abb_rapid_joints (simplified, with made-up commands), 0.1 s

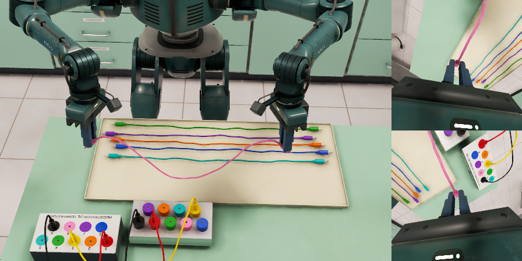R joints 111 27 -103 73 99 -86 -31, 588 -170 225, 20 -4 -98, 95 -26 20, 11. L joints 109 45 -100 77 93 -88 -41, 576 307 222, 20 6 -98, -93 -29 -21, 12. Torso joints 342. Base. Camera 1361 128 1114, -68 -3 -74, -5 100 0
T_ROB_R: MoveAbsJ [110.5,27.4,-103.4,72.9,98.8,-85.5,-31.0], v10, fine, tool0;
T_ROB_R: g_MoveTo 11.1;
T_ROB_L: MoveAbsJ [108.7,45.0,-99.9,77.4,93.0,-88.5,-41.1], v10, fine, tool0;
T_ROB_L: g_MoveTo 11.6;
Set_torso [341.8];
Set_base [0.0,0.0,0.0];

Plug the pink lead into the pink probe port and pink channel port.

T_ROB_R: MoveAbsJ [109.7,31.2,-100.1,69.7,100.3,-81.9,-31.5], v200, fine, tool0;
T_ROB_R: g_MoveTo 0.2;
T_ROB_L: MoveAbsJ [107.6,42.6,-96.1,74.1,95.7,-85.1,-35.7], v300, fine, tool0;
T_ROB_L: g_MoveTo 0.0;
Set_base [0.0,0.1,0.0];
